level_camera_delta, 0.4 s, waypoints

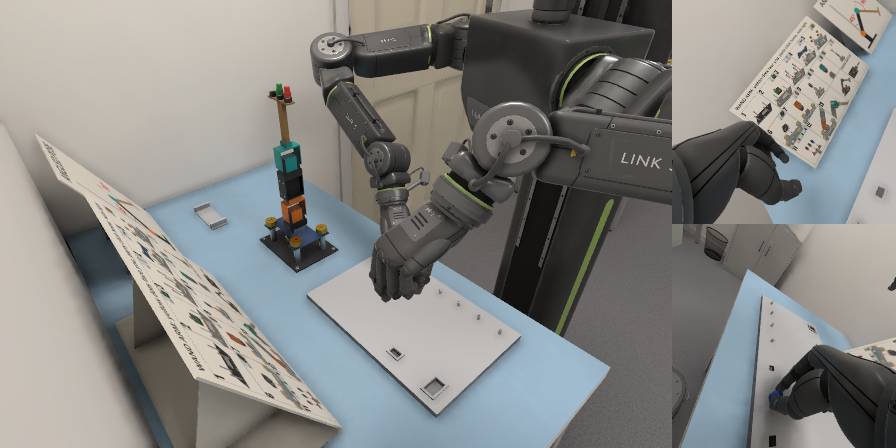R 113 537 631, 0 100 0, 15 0 -99, 1, tips 12 29 105, 13 49 107, 5 36 62, -8 33 55, -18 33 50. L 63 343 351, 0 100 0, 96 0 29, 14, tips 13 -21 105, 13 -58 105, 6 -36 62, -8 -34 56, -18 -33 50. Base. Camera 557, -2 57 82, 100 4 0

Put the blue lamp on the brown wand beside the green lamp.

R500495500500500500499t501507498i502492496m500500496r500500497l500500498 L500500500500500500499t500500500i500500500m500500499r500500499l500500500 B500500500
